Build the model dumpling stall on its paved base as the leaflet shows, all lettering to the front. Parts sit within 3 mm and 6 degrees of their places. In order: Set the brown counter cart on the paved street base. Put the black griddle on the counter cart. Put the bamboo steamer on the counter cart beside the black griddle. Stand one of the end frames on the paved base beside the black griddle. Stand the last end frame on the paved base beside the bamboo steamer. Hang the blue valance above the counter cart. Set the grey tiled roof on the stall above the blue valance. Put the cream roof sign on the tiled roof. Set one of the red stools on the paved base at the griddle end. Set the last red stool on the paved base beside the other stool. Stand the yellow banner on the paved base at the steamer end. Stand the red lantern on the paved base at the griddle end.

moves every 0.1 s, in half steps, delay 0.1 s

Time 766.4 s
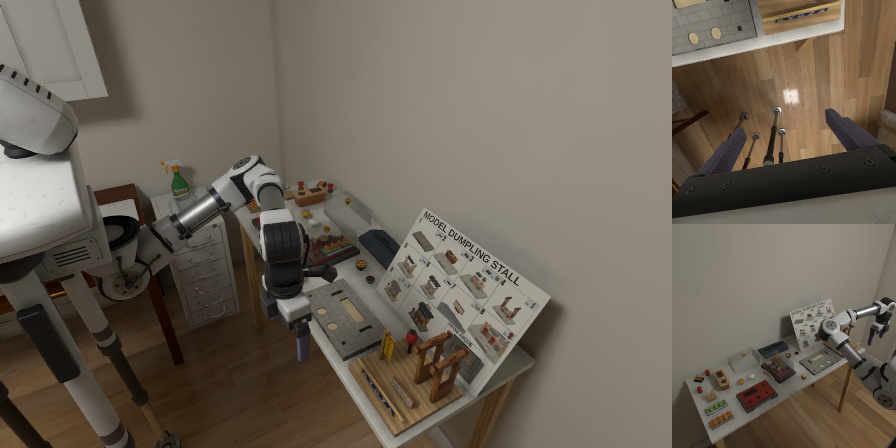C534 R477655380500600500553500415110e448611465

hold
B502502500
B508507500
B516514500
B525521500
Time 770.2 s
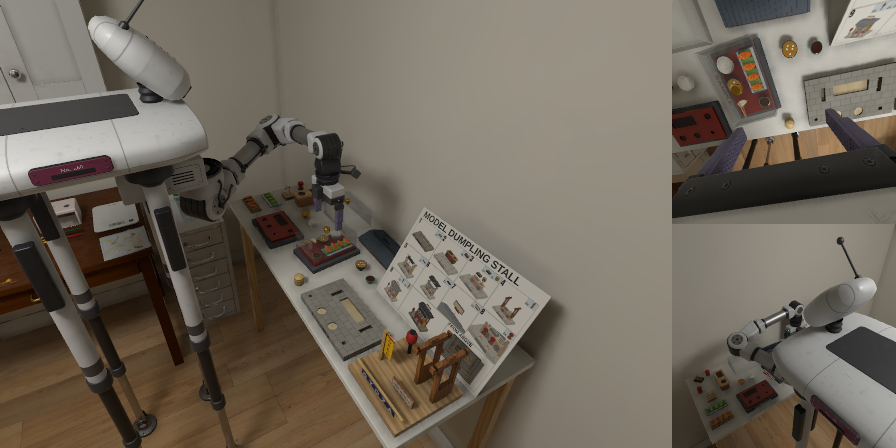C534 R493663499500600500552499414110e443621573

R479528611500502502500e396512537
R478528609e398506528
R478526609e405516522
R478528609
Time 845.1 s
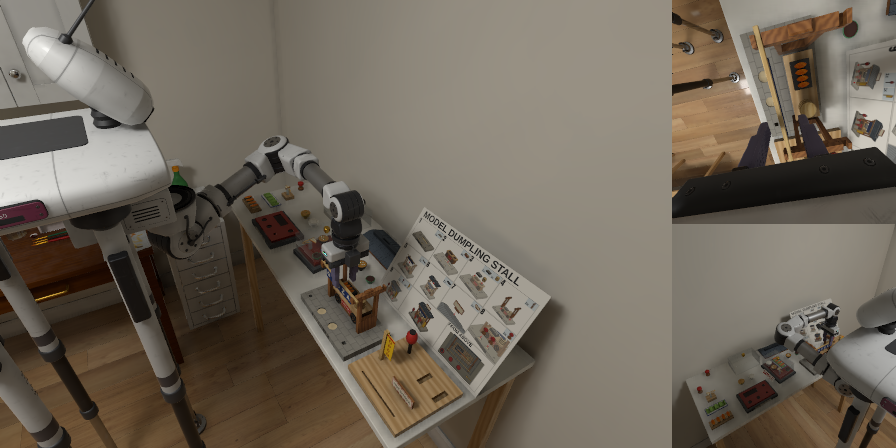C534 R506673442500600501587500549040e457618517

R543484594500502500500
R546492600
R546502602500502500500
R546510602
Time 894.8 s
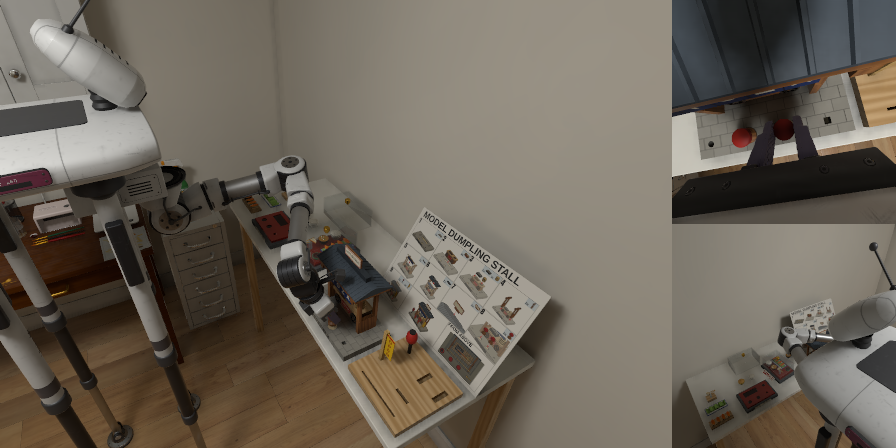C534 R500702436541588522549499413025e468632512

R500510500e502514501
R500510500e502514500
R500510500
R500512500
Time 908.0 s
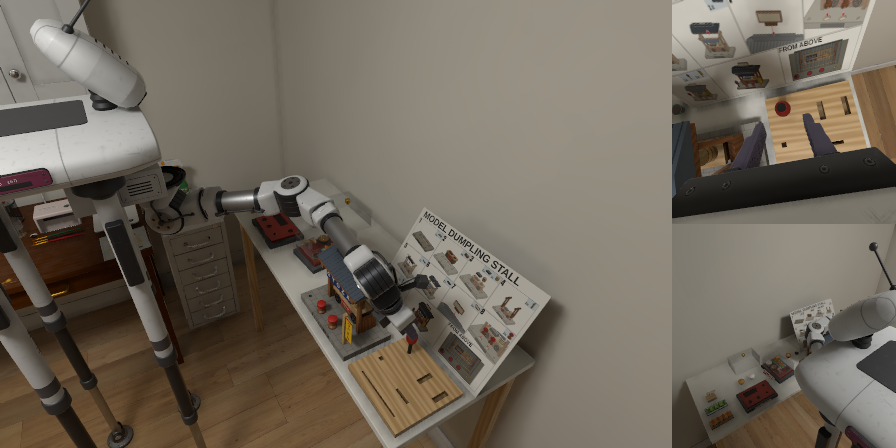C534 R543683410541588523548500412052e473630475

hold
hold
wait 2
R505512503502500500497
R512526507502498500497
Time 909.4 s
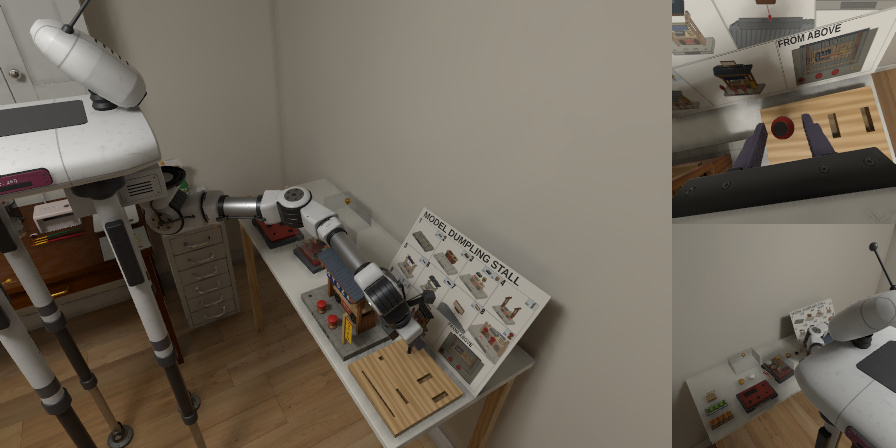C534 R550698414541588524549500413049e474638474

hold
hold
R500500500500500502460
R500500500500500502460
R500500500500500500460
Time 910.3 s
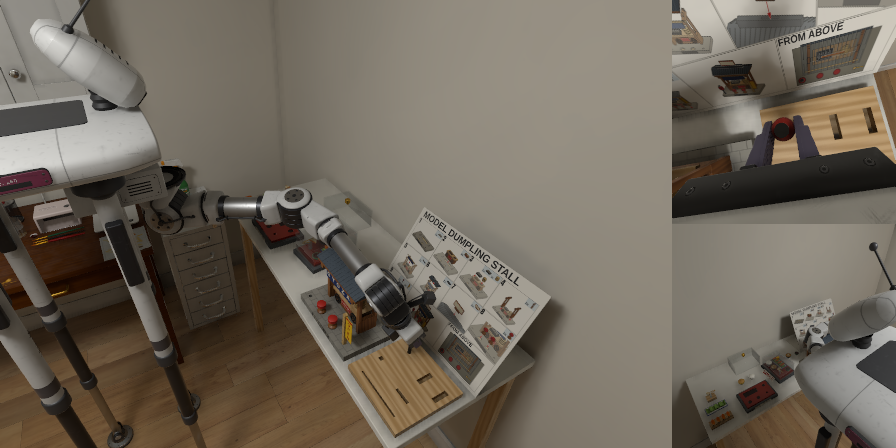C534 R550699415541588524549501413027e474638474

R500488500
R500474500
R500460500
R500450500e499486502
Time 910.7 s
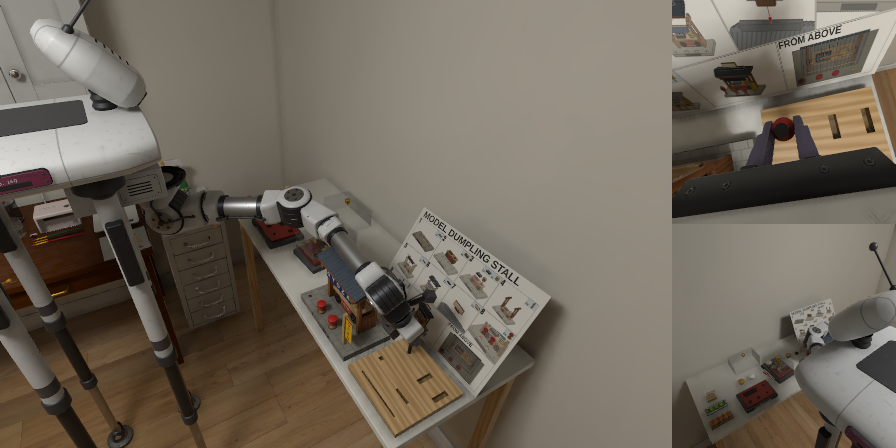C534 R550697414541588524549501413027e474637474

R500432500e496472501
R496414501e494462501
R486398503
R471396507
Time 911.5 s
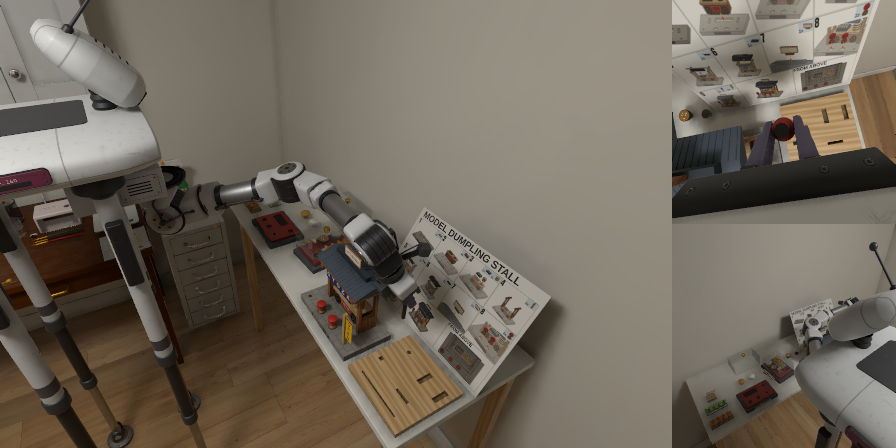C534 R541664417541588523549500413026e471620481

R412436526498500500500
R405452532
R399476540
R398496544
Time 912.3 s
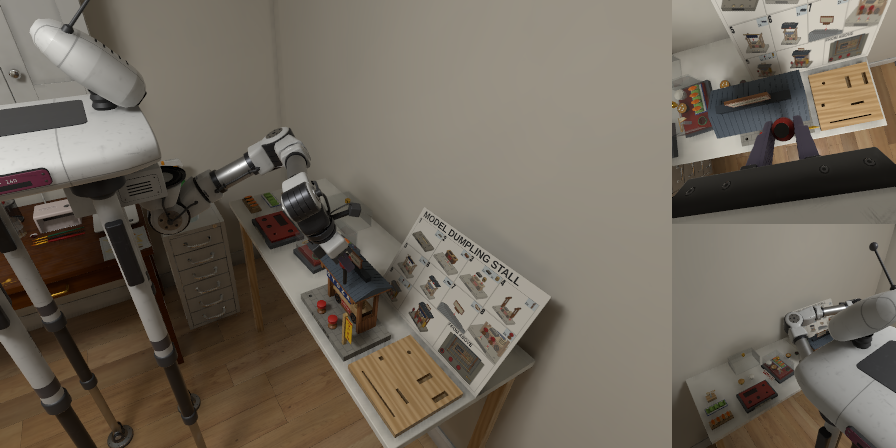C534 R504652432542588523548499413026e462608508

R433564571
R443574570
R452580570
R459584568e473544571
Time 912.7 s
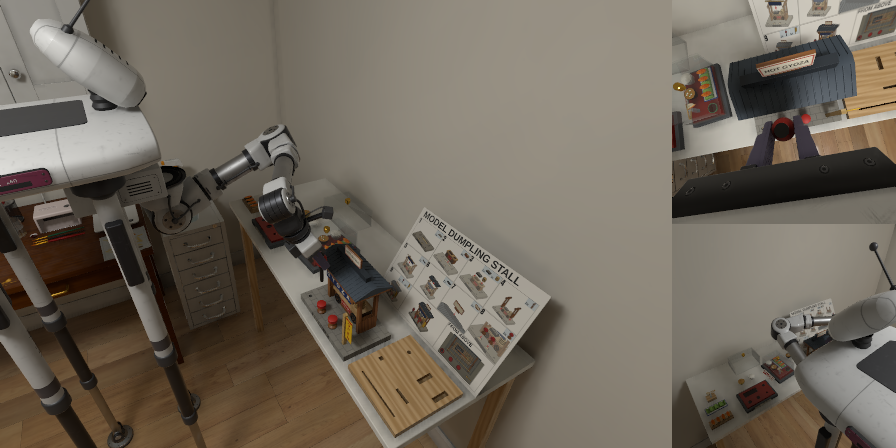C534 R491664446542588523549500413026e457613523

R463584565e472546567
R468582560500500500500e472544559
R479574549
R490566534
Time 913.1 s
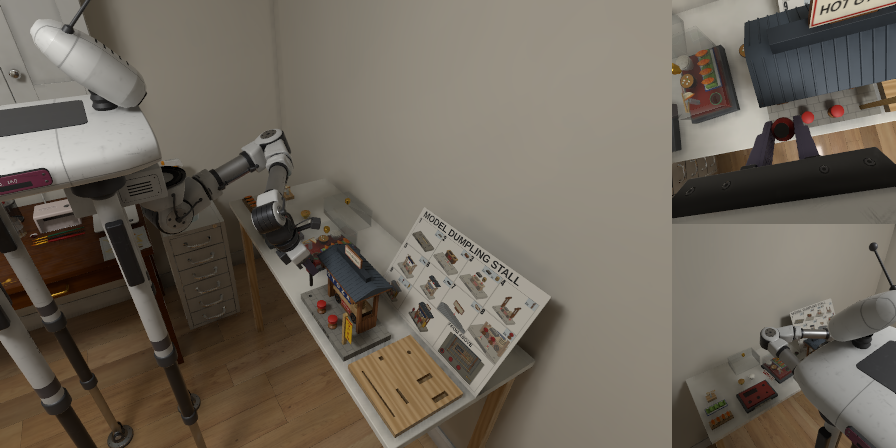C534 R483680460541588523549500413026e451621536

R499550519
R502534510
R503518505
R502506501
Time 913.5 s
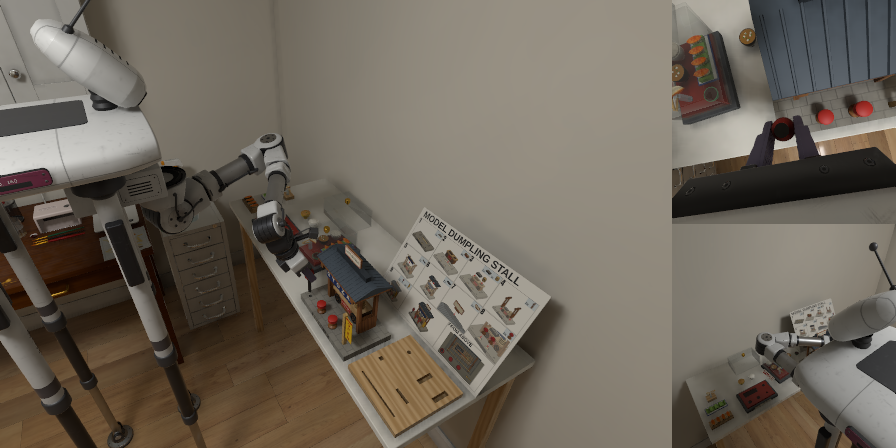C534 R482691465541588523549500413026e449626540

hold
hold
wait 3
R500502500
R500506500
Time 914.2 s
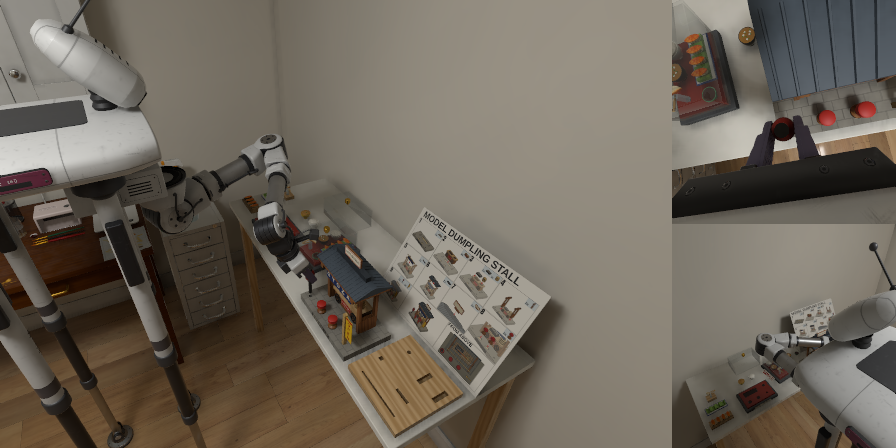C534 R483692465541588523549500413026e449626540

R500510500
R500512500
R500510500
R500510500
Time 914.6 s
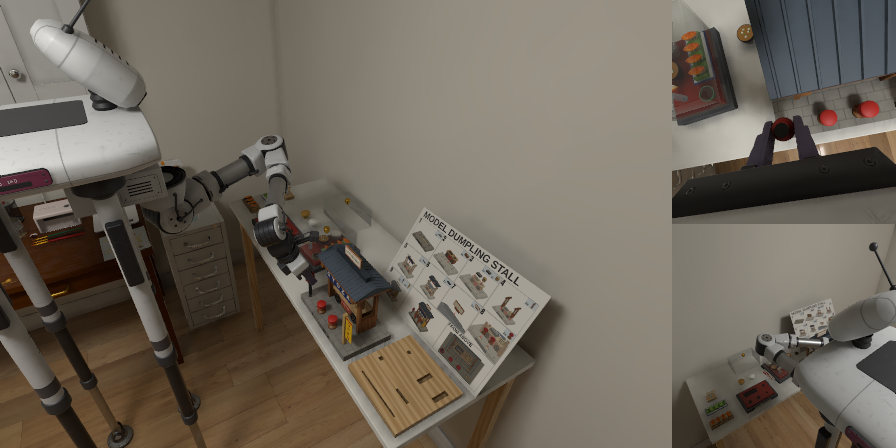C534 R483694465541588523549500413026e449627540

R500510500
R500510500
R500510500
R500510500
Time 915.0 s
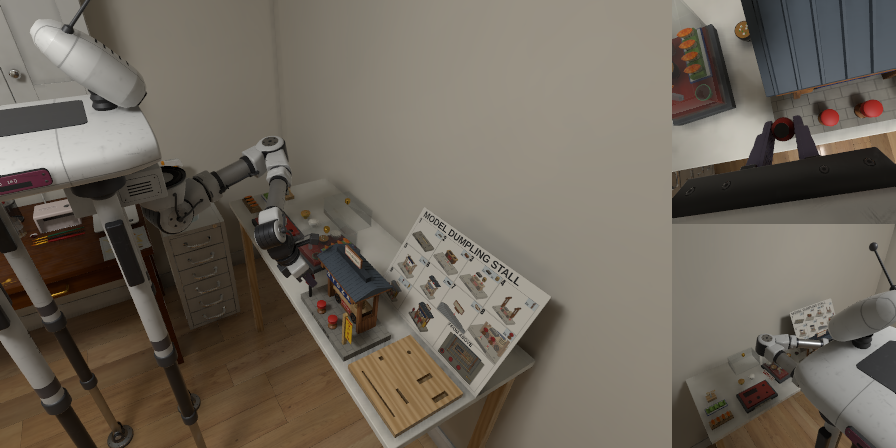C534 R483696465541588523549500413026e450628540

R500510500
R500510500
R500510500
R500510500
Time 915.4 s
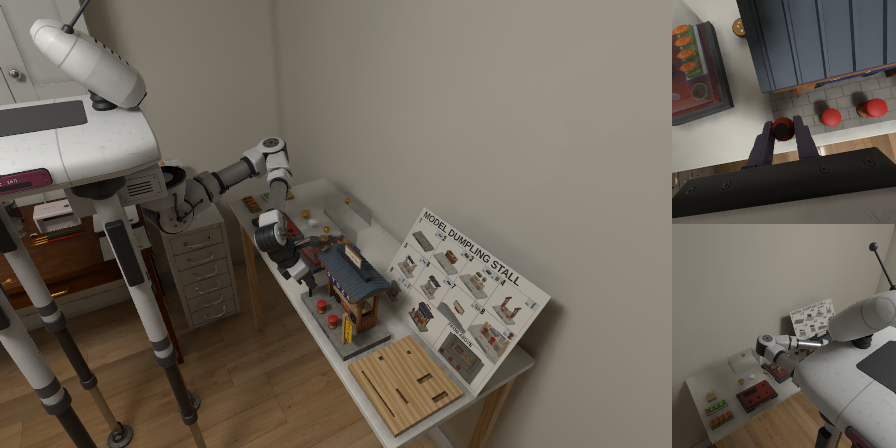C534 R483698465541588523549500413026e450629540

R500508500
hold
hold
R500500500
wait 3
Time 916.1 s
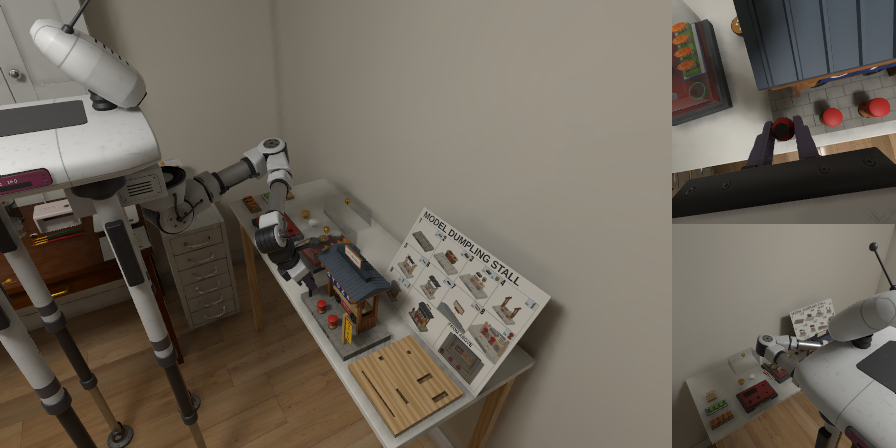C534 R483699465541588523549500413026e450629540

R500500500500500500516
hold
hold
hold
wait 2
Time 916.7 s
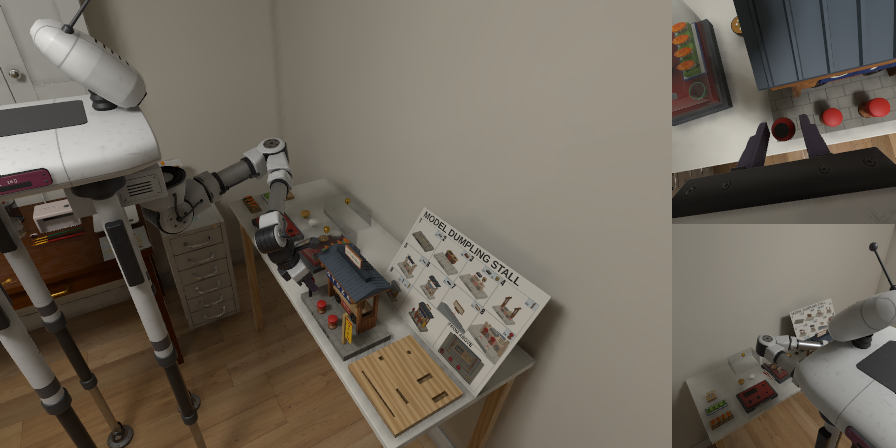C534 R483699465541588523549500413042e450629540

R498496499
R493484496
R485470491
R479458489
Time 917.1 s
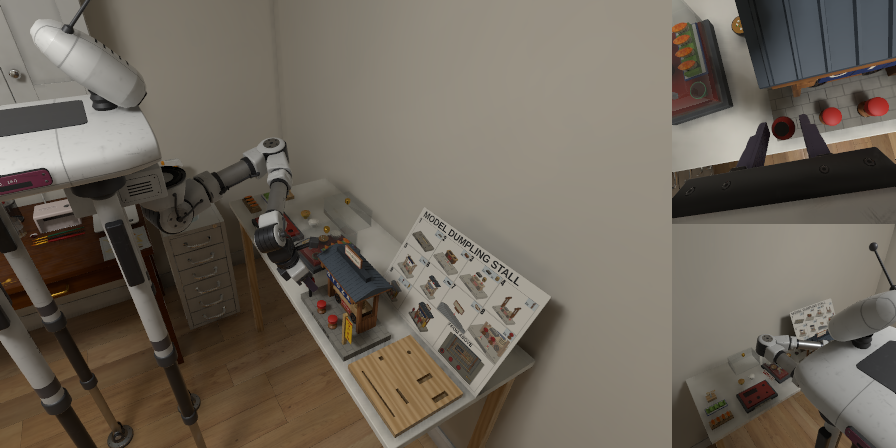C534 R482698464541588523549500413042e450629540

R476450486
R473442484
R471440485
R471440485
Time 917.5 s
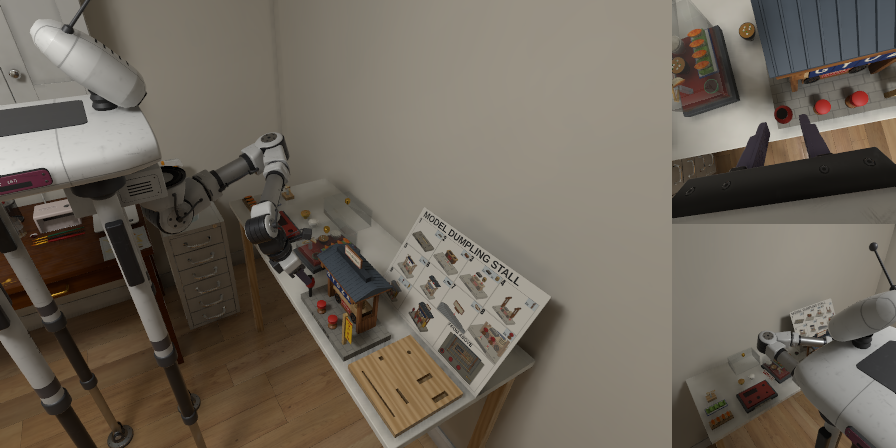C534 R477688462542588523549500413042e450623538

R476448486
R482460488e503486489
R488474493
hold
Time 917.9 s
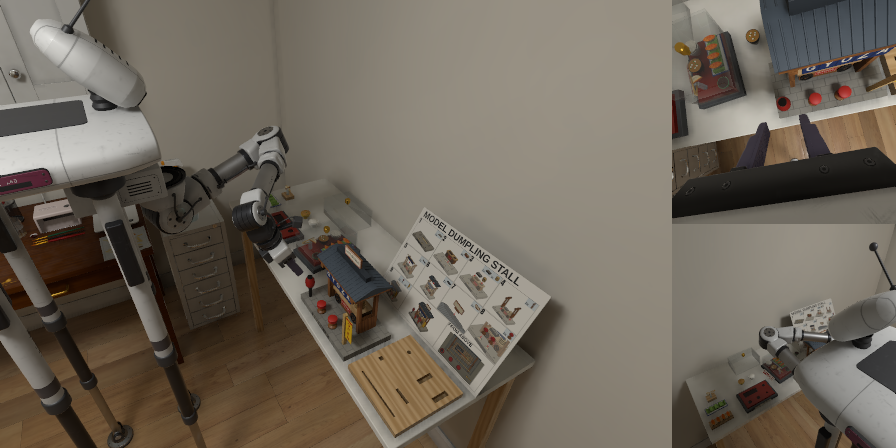C534 R472677459542588523549500413042e450618536

hold
hold
R500500500
hold
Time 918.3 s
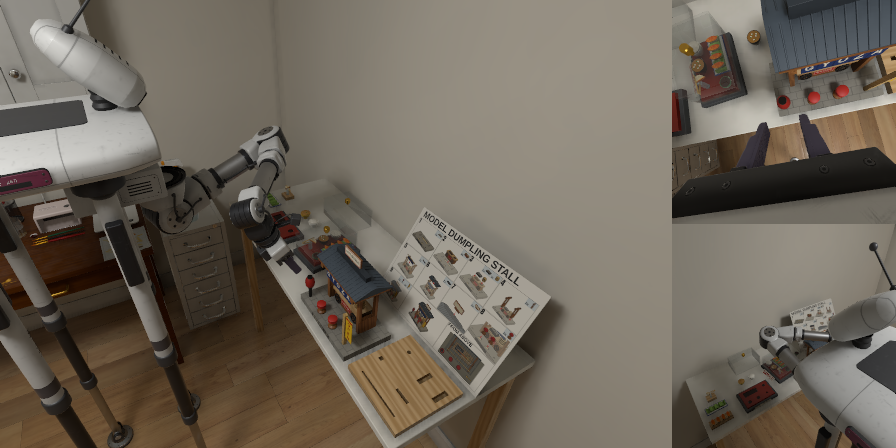C534 R472676459541588523549500413042e450618535

hold
hold
hold
hold
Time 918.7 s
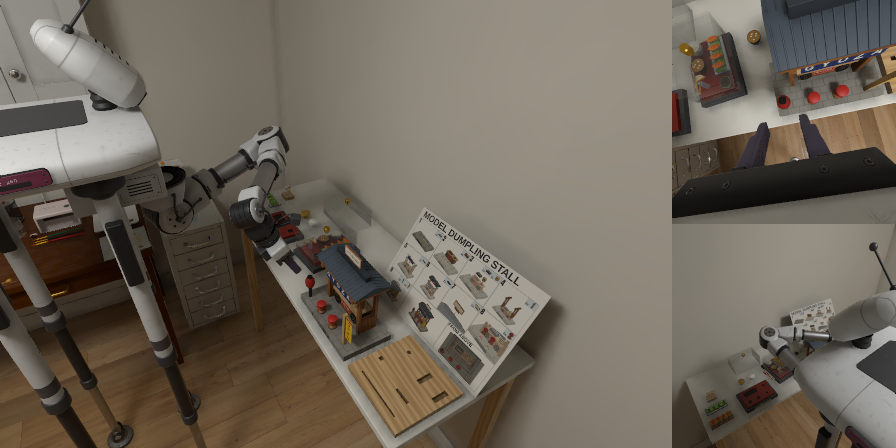C534 R472676459541588523549500413042e450618535

hold
hold
hold
hold
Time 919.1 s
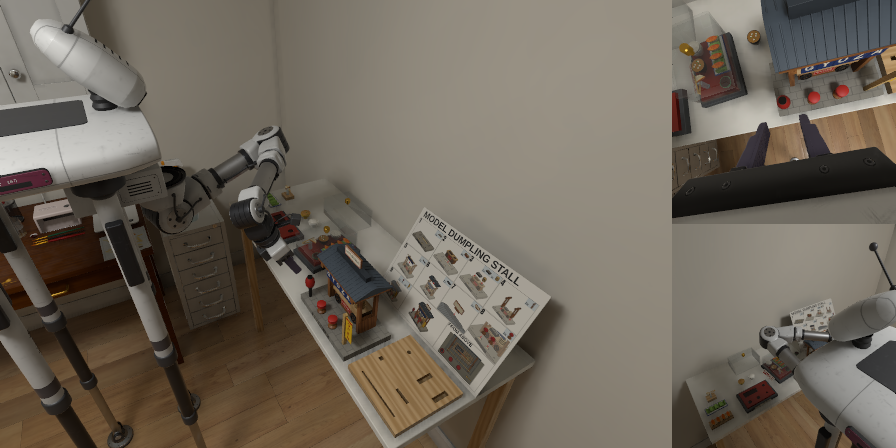C534 R472676459541588523549500413042e450618535

done
